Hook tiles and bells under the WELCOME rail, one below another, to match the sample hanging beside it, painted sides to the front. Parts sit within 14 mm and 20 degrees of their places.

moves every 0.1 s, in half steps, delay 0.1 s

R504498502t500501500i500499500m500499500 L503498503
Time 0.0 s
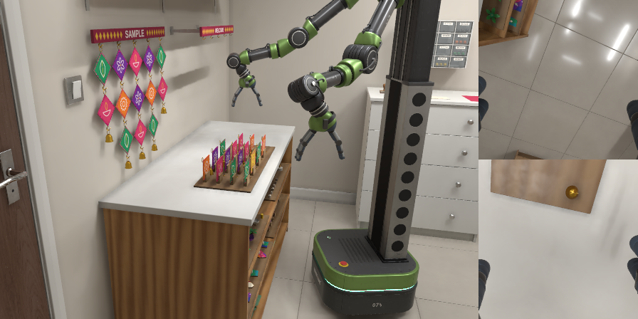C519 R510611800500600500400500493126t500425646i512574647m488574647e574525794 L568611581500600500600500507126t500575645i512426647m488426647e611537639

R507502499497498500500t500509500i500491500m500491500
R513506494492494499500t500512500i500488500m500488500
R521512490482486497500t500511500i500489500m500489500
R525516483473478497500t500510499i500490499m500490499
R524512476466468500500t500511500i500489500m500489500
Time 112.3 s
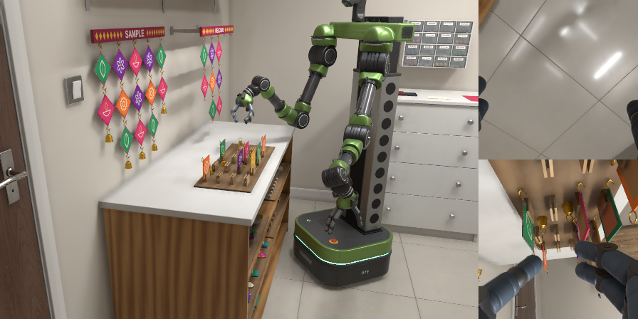C519 R503622744487571431598497478030t500476646i512523646m488523647e581634818 L607700623500600500593500537126t500575645i512426647m488426647e630625691

R505498356516500500500
R505498356516502500500
R503498357517502498500
R504498359517502498500
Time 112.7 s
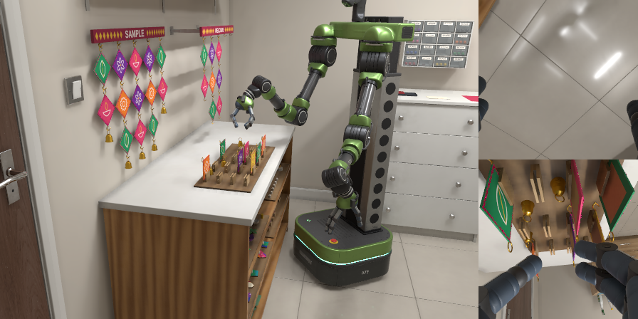C519 R503622720488577438598498478030t500476646i512523646m488523647e576624801 L607700623500600500593500537126t500575645i512426647m488426647e630625691

R504500361517502498500
R503516375517502498500
R503532397516500500500
R502546435513500499500
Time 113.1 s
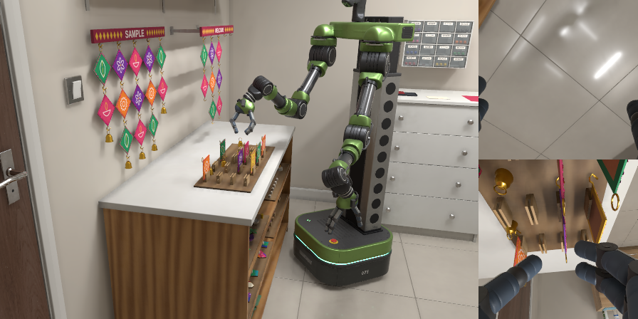C519 R503624697488584447597499477030t500476646i512523646m488523647e574610786 L607700623500600500593500537126t500575645i512426647m488426647e630625691

R502546469508500501500
R501532492
hold
R501504502500500500500
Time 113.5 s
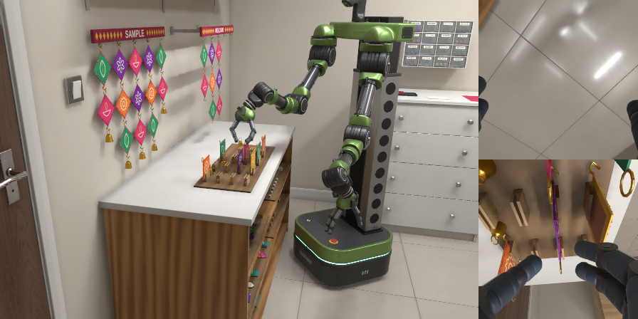C519 R503631691488586451597500477030t500476646i512523646m488523647e574607783 L607700623500600500593500537126t500575645i512426647m488426647e630625692

hold
hold
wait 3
R500496506
hold
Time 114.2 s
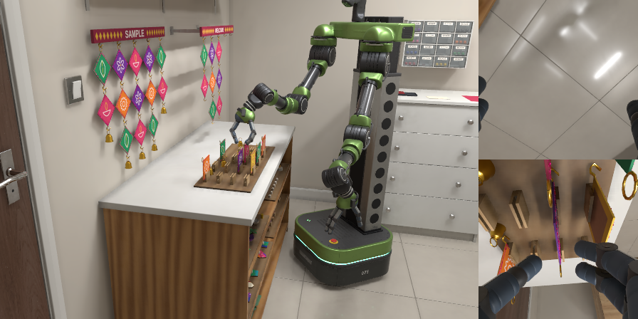C519 R503631691488586451597500477030t500476646i512523646m488523647e574607783 L607700623500600500593500537126t500575645i512426647m488426647e630625691

hold
hold
R501508504t500505500i500496500m500496500
R501522504m500495500
R501538504t500505500i500496500
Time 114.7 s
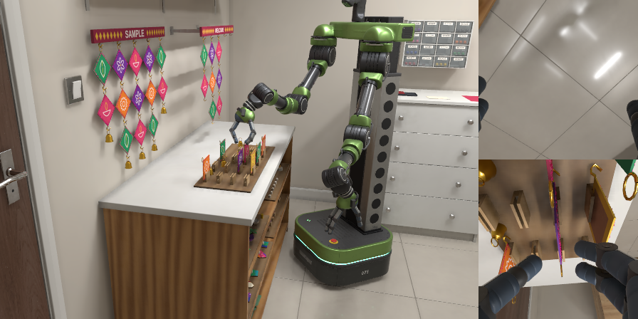C519 R503631691488586451597500477027t500478646i512522646m488522647e574608783 L607700623500600500593500537126t500575645i512426647m488426647e630625691

R501550504t500506500i500495500m500495500
R503556503t500505500m500495500
R503558503t500505500i500496500m500495500
R503550503t500506500i500495500m500495500
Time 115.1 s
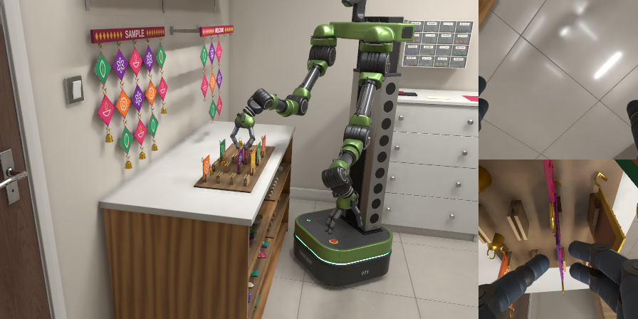C519 R503640691489587451597500477015t500485646i512517646m488516647e575610785 L607700623500600500593500537126t500575645i512426647m488426647e630625691

R501540504t500505500m500495500
R501526504t500506500i500495500m500495500
Rt500506500i500495500m500495500
Ri500495500m500495500
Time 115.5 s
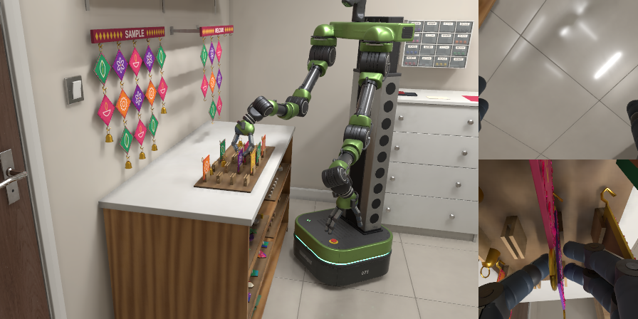C519 R503647691489587451597500477003t500491646i512512646m488510647e575611786 L607700623500600500593500537126t500575645i512426647m488426647e630625691

Rt500501500i500495500m500495500
Rt500502499i500499500m500498499
R503496503t500507496i500497498m500496497
R501482502t500513494i500494497m500493496
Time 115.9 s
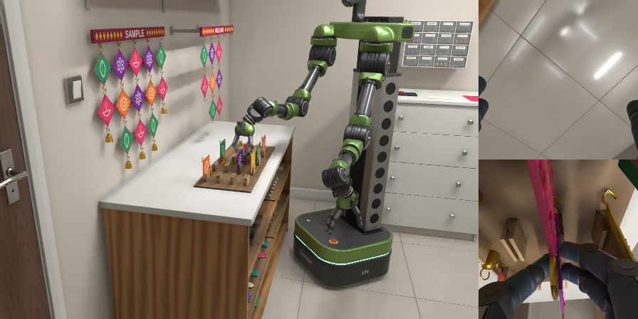C519 R503647691488586451597500477000t500492646i512509647m488508647e575611786 L607700623500600500593500537126t500575645i512426647m488426647e630625691

R501464502t500514493i500491496m500490496
R501432502
R501408504m500490496
R501382504
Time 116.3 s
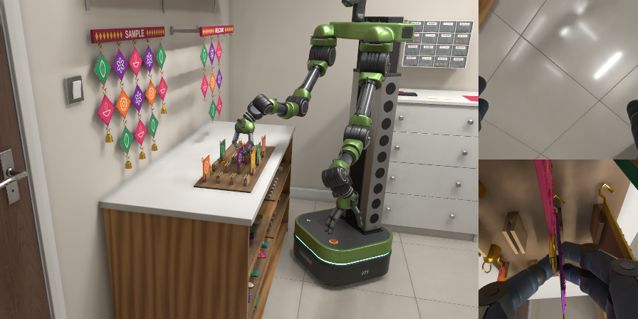C519 R503640691488586451597500477000t500494645i512509646m488508647e575610785 L607700623500600500593500537126t500575645i512426647m488426647e630625691

R501366504i500490496
R501358510
R503362524
R502380557496500501500
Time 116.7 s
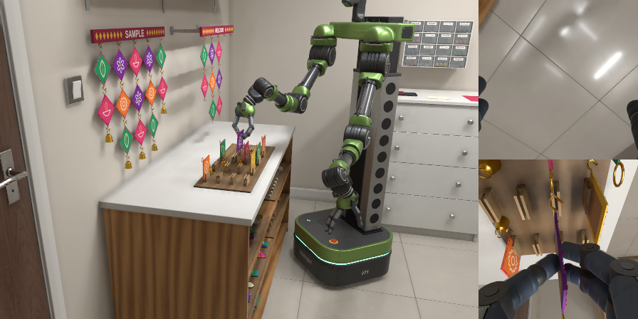C519 R503619692488586451597500477000t500494645i512509646m488508647e572603781 L607700623500600500593500537126t500575645i512426647m488426647e630625691

R501400589491500502500
R500426616486500502500
R501440632484500503500
R501452639484500503500
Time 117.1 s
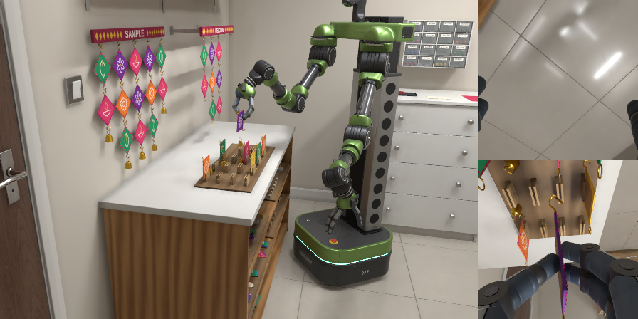C519 R503603706487583446597500477000t500494645i512509646m488508647e570609788 L607700623500600500593500537126t500575645i512426647m488426647e630625692

R503454641484500503500
R503456641486500502500
R500456640486500502500
R500456640487500503500
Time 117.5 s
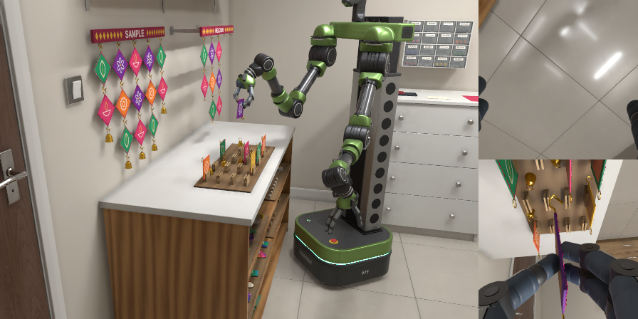C519 R504595728485578439597500476000t500494645i512509646m488508647e568618799 L607700623500600500593500537126t500575645i512426647m488426647e630625691

R500456640485498505500
R503456641485498505500
R503456641484500503500
R503456641486500502500
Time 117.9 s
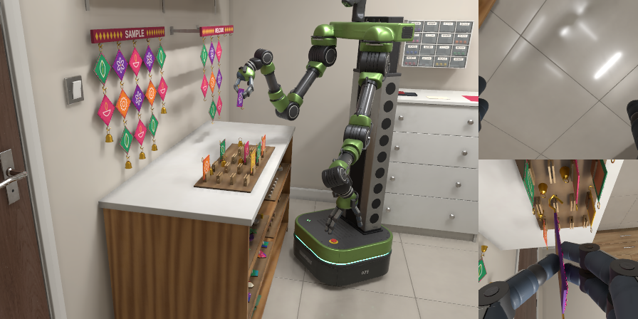C519 R504587751484572433597500477000t500494645i512509646m488508647e565622811 L607700623500600500593500537126t500575645i512426647m488426647e630625691

R501454639486500502500t500511495
R501454639486500502500
R501456639484500503500
R501456639484500503500
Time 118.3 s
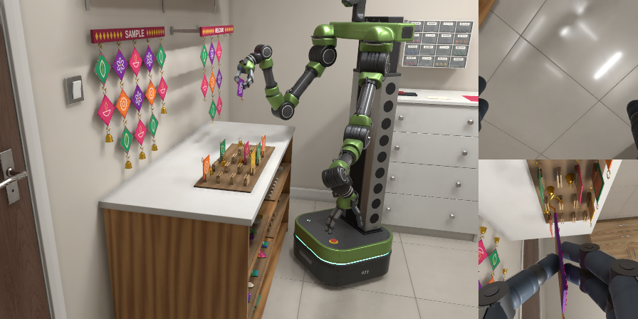C519 R504580774483566427597500477000t500494645i512509646m488508647e559623825 L607700623500600500593500537126t500575645i512426647m488426647e630625691

R501456639485498505500
R501454639485498505500
R501456639485500505500
R503454641484500503500
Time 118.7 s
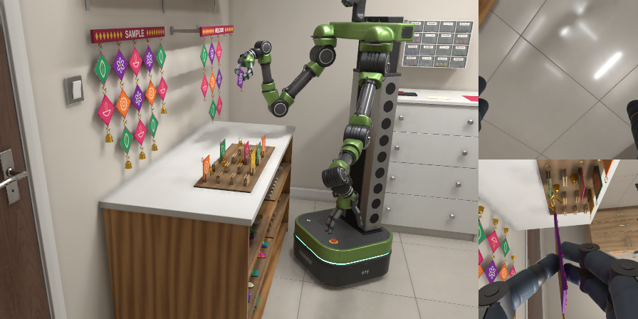C519 R504572797481559421597500477000t500494645i512509646m488508647e554622842 L607700623500600500593500537126t500575645i512426647m488426647e630625691

R503454641484500503500
R501454639484500503500
R501456639484500503500
R501456639484500503500
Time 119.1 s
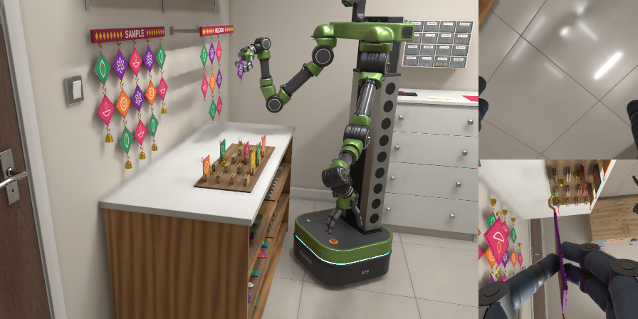C519 R504565820480551416597500477000t500494645i512509646m488508647e553619861 L607700623500600500593500537126t500575645i512426647m488426647e630625691

R503456638486498502500
R503454638485498505500
R503454638485500505500
R500454638484500503500
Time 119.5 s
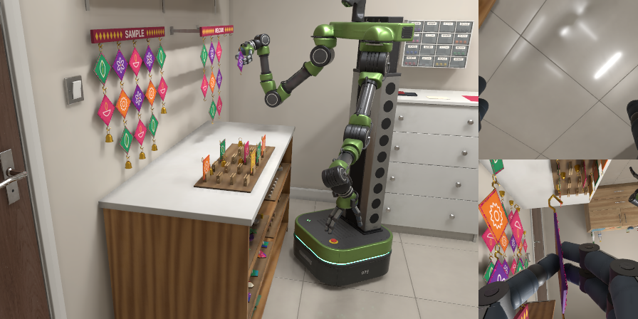C519 R504557842480543412597500477000t500494645i512509646m488508647e555615879 L607700623500600500593500537126t500575645i512426647m488426647e630625691

R496456636484500503500
R481458628484500503500
R462464615483500504500
R440470592485500505500
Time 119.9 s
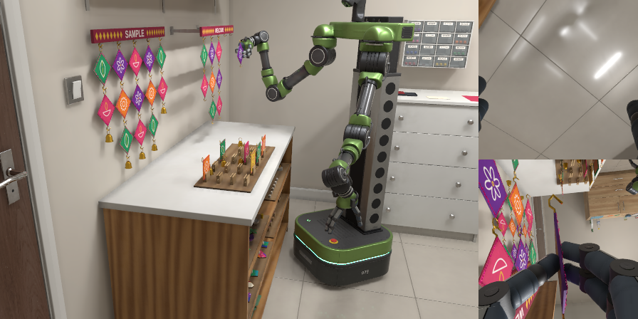C519 R502550865479535409597500478000t500494645i512509646m488508647e558608892 L607700623500600500593500537126t500575645i512426647m488426647e630625691

R424478568485500505500
R428486542490502504500
R442492524491502502500
R465496509
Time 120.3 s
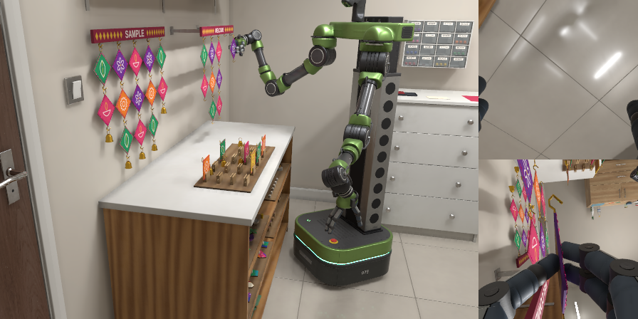C519 R490546876479527406598500478000t500494645i512509646m488508647e555603895 L607700623500600500593500537126t500575645i512426647m488426647e630625691

hold
hold
R503498500
R503498500
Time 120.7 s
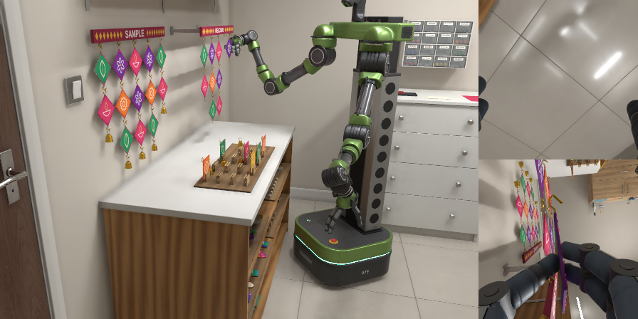C519 R487546877478526406597500477000t500494645i512509646m488508647e555603895 L607700623500600500593500537126t500575645i512426647m488426647e630625691

hold
Rt500510495i500490495m500489495
hold
R504498499
R505498496
hold
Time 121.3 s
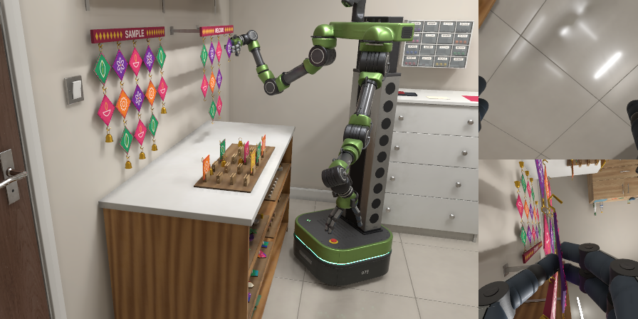C519 R487546877478526406597500477000t500494645i512509646m488508646e555603895 L607700623500600500593500537126t500575645i512426647m488426647e630625691

hold
hold
hold
R495498504498500501500
R487498506497500503500
